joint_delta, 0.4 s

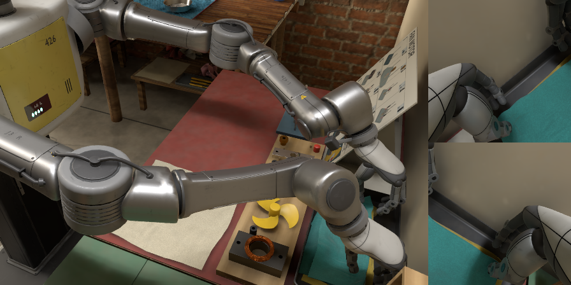R joints 82 25 -77 51 63 -54 51, 894 -85 54, 0 6 -100, 100 3 0, 26, tips 15 30 134, 25 71 135, 6 72 135, -11 72 131. L joints 80 28 -73 54 65 -53 42, 887 92 54, -1 -6 -100, -99 15 0, 29, tips 15 -28 134, 25 -73 135, 6 -73 135, -11 -74 131. Torso joints 565. Base. Camera 784 -562 677, -30 72 -63, 92 39 1

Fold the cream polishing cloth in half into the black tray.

R516521507535504475510503t500498500i500502500m500502500r500502500 L515516510527504475506502t500501500i500498500m500498500r500498500 T509 B500500500
